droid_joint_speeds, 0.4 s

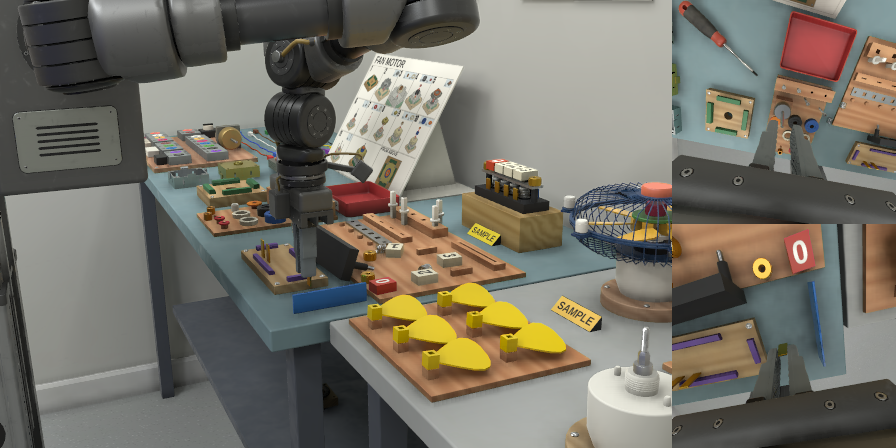R joints 97 15 -112 136 -71 -10 24, 339 -135 898, -1 0 -100, 7 -100 0, 11. L joints 132 48 -125 120 -74 22 -19, 450 350 1074, 0 0 -100, 8 -100 0, 17. Torso joints 747. Base. Camera 69 -1175 1274, 28 92 -28, 95 -30 -3

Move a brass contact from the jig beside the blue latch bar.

[-0.04, 0.00, -0.02, -0.02, 0.00, -0.04, -0.02, 1.00, 0.00, 0.00, 0.00, 0.00, 0.00, 0.00, 0.00, 0.85, 0.000, 0.000, 0.000, 0.000]
